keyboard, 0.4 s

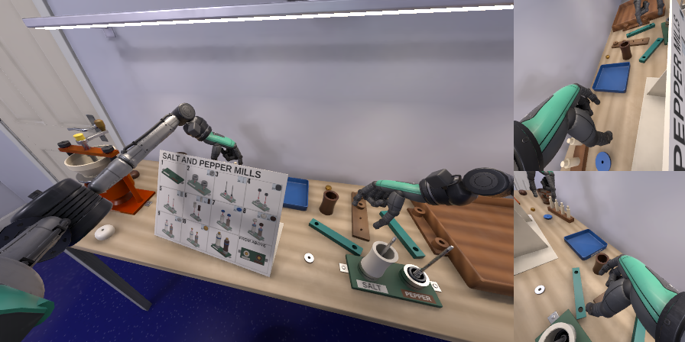R 295 380 307, -40 91 -11, -24 1 97, 43, tips 15 7 124, 15 86 126, 7 44 74, -10 41 66, -22 39 59. L -105 357 494, 7 98 -16, -92 0 -39, 41, tips 15 -8 124, 15 -85 126, 6 -43 74, -10 -40 66, -22 -39 59. Base. Camera 510, -1 60 80, 100 2 0

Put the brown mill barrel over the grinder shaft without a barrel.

R> a8 f8 w36 e16
